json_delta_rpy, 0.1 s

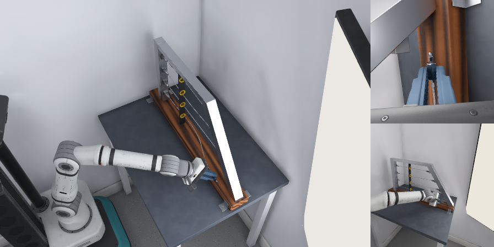R 639 -307 82, 75 -21 -63, -64 -1 -77, 11. Base. Camera 194 -910 1322, 30 56 -77, 88 -48 -1

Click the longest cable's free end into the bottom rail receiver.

{"arm": {"position": {"x": 3.7, "y": 1.5, "z": 3.3}, "rotation": {"roll": -1.0, "pitch": -3.5, "yaw": 0.5}, "grip": 0.00}}
